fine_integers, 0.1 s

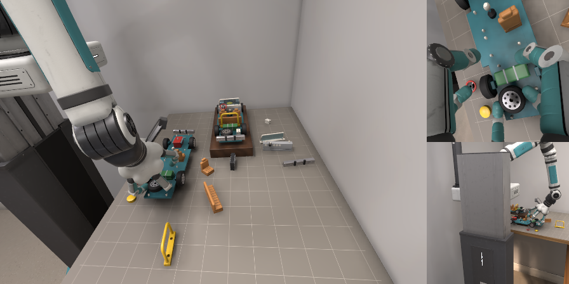R 371 -152 62, -7 57 -82, 9 -81 -57, 78, tips 0 -49 146, 46 -15 146, 27 37 146, -27 37 146, -46 -15 146. Base. Camera 571 -560 406, -6 84 -55, 99 0 -11
37058,-15225,6193,-25264,-1456,491,7780,0,-4911,14637,4594,-1500,14623,2689,3706,14552,-2671,3721,14554,-4616,-1473,14621,0,0,0

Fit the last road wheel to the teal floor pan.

37064,-15258,6085,-25248,-1451,497,8719,0,-5246,14636,4932,-1613,14622,2494,4745,14657,-2470,4657,14661,-4954,-1581,14620,-2,-5,-2
